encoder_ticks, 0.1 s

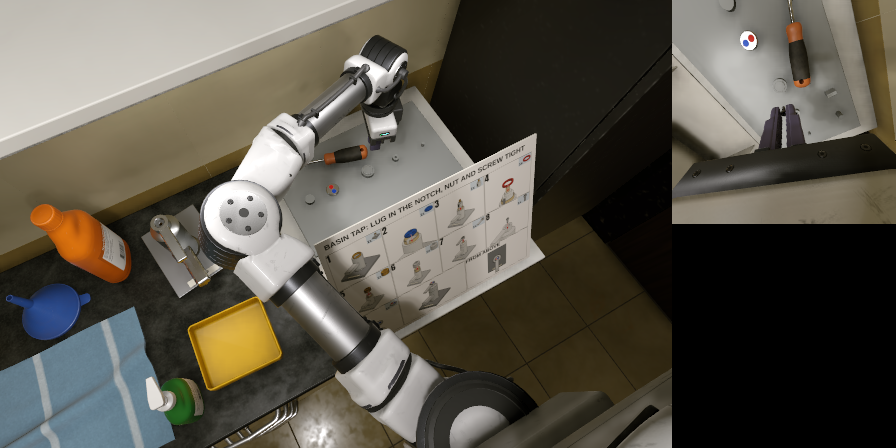R joints -26 107 100 94 -107 -79 -138, 742 -195 122, -1 -1 -100, 95 -30 0, 8. Torso joints 683. Base. Camera 339 104 871, 34 -17 -92, -48 -88 -1
1756,3261,3181,3122,832,1147,477,8,683,0,0,2048

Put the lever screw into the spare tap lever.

1660,3280,3162,3160,819,1140,539,0,683,0,0,2048
